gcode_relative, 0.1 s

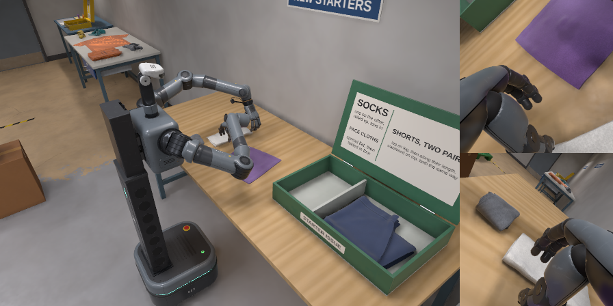R 467 52 93, -2 23 -97, -6 97 23, 52, tips 17 12 124, 27 81 125, 6 81 125, -16 81 121. L 647 69 94, -1 23 -97, -8 97 23, 51, tips 17 -13 123, 27 -81 124, 6 -81 124, -16 -81 121. Base. Camera -311 -1376 1076, 40 72 -56, 85 -52 -6

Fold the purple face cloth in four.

T1 G91 G1 X-2.9 Y-12.9 Z0.9 A-1.0 B-0.4 C0.7 S52.5
T2 G91 G1 X-3.9 Y-11.1 Z1.6 A-0.6 B0.1 C0.5 S51.3
